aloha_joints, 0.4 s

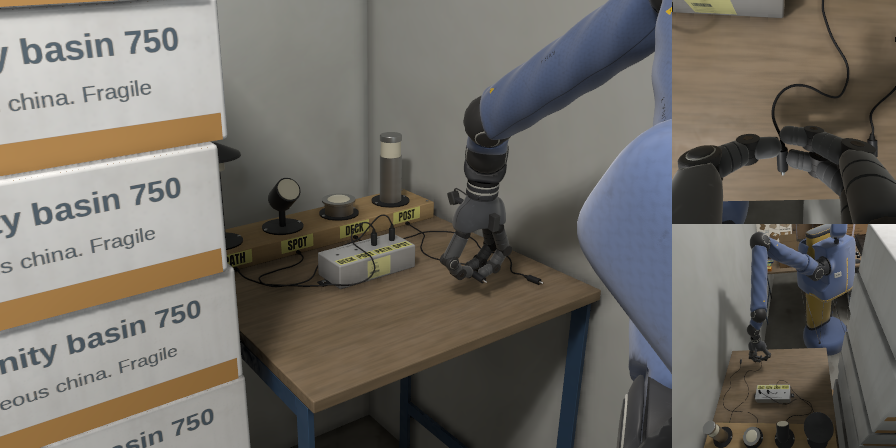R joints -1 133 -47 95 -33 32 -135, 424 -967 53, 8 -10 -99, -60 -80 4, 2, tips 0 -15 158, 15 5 160, -15 14 161. Torso joints 501. Base. Camera 160 318 671, 37 -85 -37, -92 -39 -2
[-0.026, 2.326, -0.825, 1.664, -0.580, 0.566, -2.348, 0.01, 0.000, -0.015, 0.158, 0.015, 0.005, 0.160, -0.015, 0.014, 0.161, 0.501, 0.000, 0.000, 0.000]

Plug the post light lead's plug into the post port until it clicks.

[0.109, 2.376, -0.818, 1.821, -0.549, 0.237, -2.213, 0.00, 0.000, -0.010, 0.156, 0.015, 0.001, 0.158, -0.015, 0.008, 0.158, 0.501, 0.000, 0.000, 0.000]
